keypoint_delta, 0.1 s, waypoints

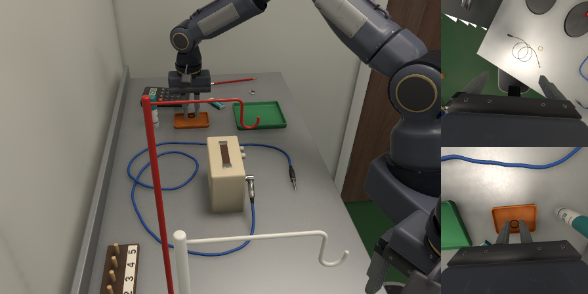R -85 591 960, 0 100 0, -100 0 -9, 20. L 219 414 233, 0 100 0, -59 0 81, 110. Base. Camera 623, 0 60 80, 100 0 0

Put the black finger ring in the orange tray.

R500511499493501499506501501 L500500500500500499500500499 B500500500
